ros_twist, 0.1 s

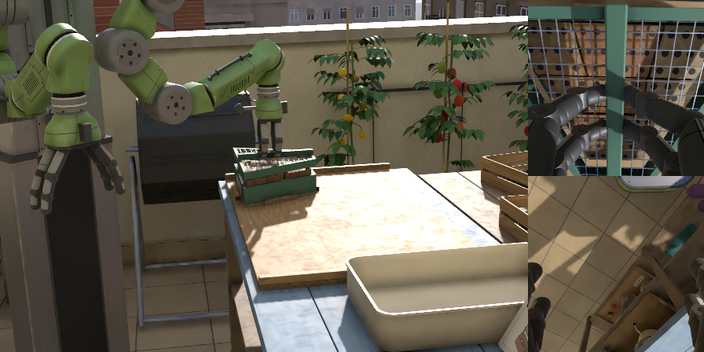R 397 -230 229, 0 0 -100, 0 100 0, 126, tips 18 -74 147, 18 74 147, -18 74 147, -18 -74 147. L 132 499 124, 0 -1 -100, -81 59 0, 9, tips 18 11 145, 18 -14 146, -18 -13 146, -18 12 146. Base. Camera 1564 -885 613, -70 66 -27, 69 72 -3

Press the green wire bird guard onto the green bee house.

right_twist: {linear: {x: -0.001, y: -0.003, z: 0.000}, angular: {x: 0.00, y: 0.00, z: 0.00}}
right_gripper: {position: 0.126}
right_thumb: {thumb_x: 0.000, thumb_y: 0.000, thumb_z: 0.000}
right_index: {index_x: 0.000, index_y: 0.000, index_z: 0.000}
right_middle: {middle_x: 0.000, middle_y: 0.000, middle_z: 0.000}
right_ring: {ring_x: 0.000, ring_y: 0.000, ring_z: 0.000}
left_twist: {linear: {x: -0.005, y: 0.002, z: -0.027}, angular: {x: 0.00, y: 0.00, z: -0.09}}
left_gripper: {position: 0.000}
left_thumb: {thumb_x: 0.000, thumb_y: 0.000, thumb_z: 0.000}
left_index: {index_x: 0.000, index_y: 0.000, index_z: 0.000}
left_middle: {middle_x: 0.000, middle_y: 0.000, middle_z: 0.000}
left_ring: {ring_x: 0.000, ring_y: 0.000, ring_z: 0.000}
cmd_vel: {linear: {x: 0.000, y: 0.000}, angular: {z: 0.00}}
